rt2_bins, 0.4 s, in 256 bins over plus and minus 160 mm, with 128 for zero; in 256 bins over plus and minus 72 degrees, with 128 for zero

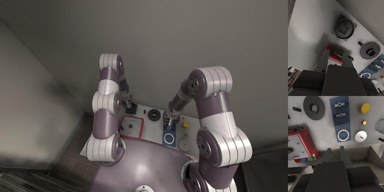R 336 -58 253, -1 0 -100, 10 -99 0, 28. L 423 281 184, 0 1 -100, 43 -90 -1, 42. Base. Camera 14 22 965, 57 16 -81, 28 -96 0

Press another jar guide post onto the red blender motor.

0 128 128 128 128 128 128 180 162 67 88 128 128 170 140 128 128 128
